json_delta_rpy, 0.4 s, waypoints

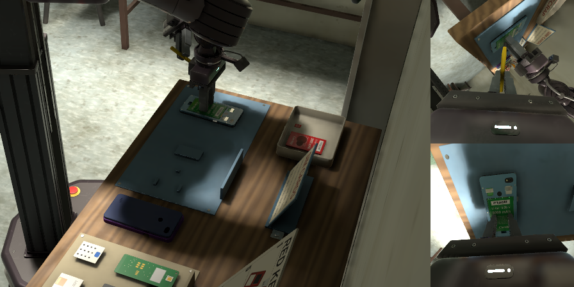R 340 -47 809, 0 0 -100, -42 -91 0, 24. L 281 62 881, 1 -92 -38, 65 -29 71, 8. Base. Camera 292 -1293 1741, 5 76 -65, 100 -3 4

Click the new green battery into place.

{"right": {"position": {"x": 1.3, "y": -0.2, "z": -2.6}, "rotation": {"roll": 0.1, "pitch": 0.0, "yaw": 0.0}}, "left": {"position": {"x": 0.1, "y": 0.1, "z": 0.0}, "rotation": {"roll": 0.1, "pitch": 0.0, "yaw": 0.0}, "grip": 0.00}, "base": {"forward": 0.1, "left": -0.1, "turn_left": 0.0}}
